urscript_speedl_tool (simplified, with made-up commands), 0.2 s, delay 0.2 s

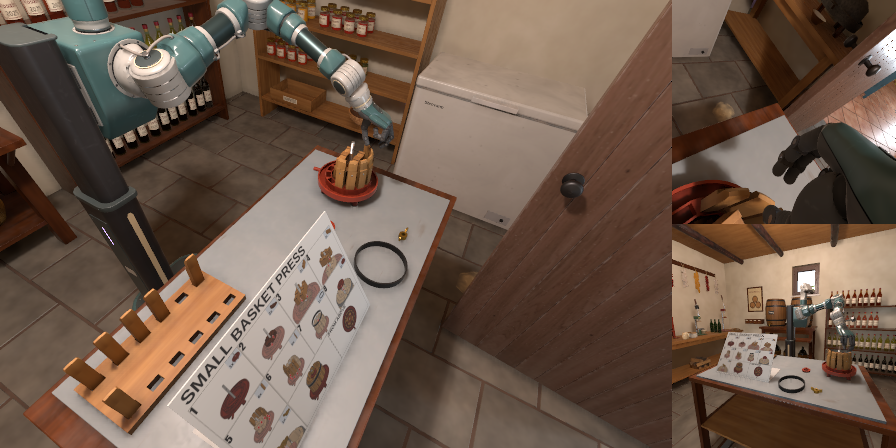R 167 543 882, 1 100 -1, 100 -1 0, 28, tips 15 25 124, 23 68 125, 7 69 125, -10 41 62, -22 40 56. Base. Camera 1549, 6 72 69, 100 -8 0

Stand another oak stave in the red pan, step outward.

speedl(in_tool([-0.036, -0.035, 0.019, -0.01, -0.01, -1.24]), a=5)
rq_move(178)
set_thumb([0.000, 0.000, 0.000])
set_index([0.000, 0.000, 0.000])
set_middle([0.000, 0.000, 0.000])
set_ring([0.000, 0.000, 0.000])
set_little([0.000, 0.000, 0.000])
set_base([0.000, 0.000, 0.00])
